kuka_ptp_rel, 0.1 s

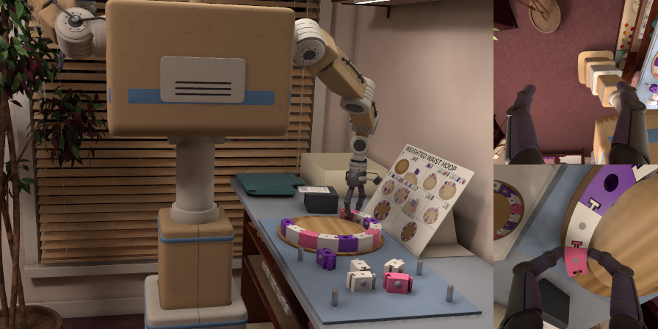R joints 38 52 -58 34 -59 -5 -66, 298 -582 818, -1 2 -100, -61 79 2, 37, tips 0 -27 145, 0 27 146. L joints 147 40 -112 121 -84 44 -105, 297 279 1289, 0 0 -100, 0 -100 0, 126, tips 0 75 146, 0 -74 147. Torso joints 664. Base. Camera -1326 162 1390, 95 -21 -23, -21 -98 4

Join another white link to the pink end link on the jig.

R: PTP_REL {A1 -0.62, A2 1.59, A3 0.93, A4 3.38, A5 -0.88, A6 -0.92, A7 1.61}
R: GRIP(40.0)
